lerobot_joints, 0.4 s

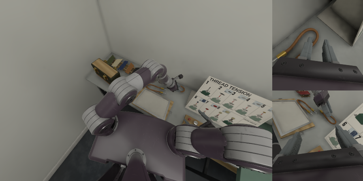R joints 91 27 47 117 -116 -60 143, 233 -309 153, 79 45 -42, 61 -68 41, 94. L joints -36 62 18 71 113 30 37, 480 -247 66, 20 -72 -67, -96 -28 0, 30. Torso joints 745. Base. Camera 4 11 802, 45 11 -88, 22 -98 0
{"right_j1.pos": 91.0, "right_j2.pos": 27.3, "right_j3.pos": 46.8, "right_j4.pos": 116.6, "right_j5.pos": -116.0, "right_j6.pos": -60.2, "right_j7.pos": 142.7, "right_grip.pos": 100, "left_j1.pos": -36.3, "left_j2.pos": 62.0, "left_j3.pos": 18.0, "left_j4.pos": 71.1, "left_j5.pos": 113.0, "left_j6.pos": 30.0, "left_j7.pos": 36.7, "left_grip.pos": 32, "t1.pos": 745.2, "forward.pos": 0.0, "left.pos": 0.0, "turn_left.pos": 0.0}

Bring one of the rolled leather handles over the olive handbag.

{"right_j1.pos": 91.0, "right_j2.pos": 27.4, "right_j3.pos": 46.7, "right_j4.pos": 116.5, "right_j5.pos": -116.0, "right_j6.pos": -60.3, "right_j7.pos": 142.7, "right_grip.pos": 100, "left_j1.pos": -36.5, "left_j2.pos": 63.6, "left_j3.pos": 18.2, "left_j4.pos": 69.4, "left_j5.pos": 114.0, "left_j6.pos": 29.9, "left_j7.pos": 36.0, "left_grip.pos": 32, "t1.pos": 745.2, "forward.pos": 0.0, "left.pos": 0.0, "turn_left.pos": 0.0}
